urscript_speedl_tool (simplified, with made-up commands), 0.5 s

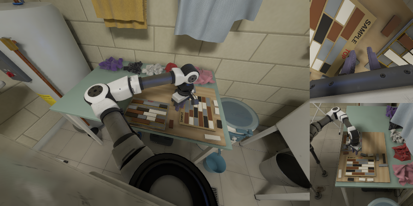R 142 469 373, 0 100 -1, -81 0 -59, 28. Base. Camera 1319, 0 76 66, 100 0 0

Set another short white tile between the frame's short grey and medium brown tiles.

speedl(in_tool([0.081, -0.233, 0.002, 0.00, 0.00, 0.71]), a=5)
rq_move(189)
set_base([0.000, 0.000, 0.000])
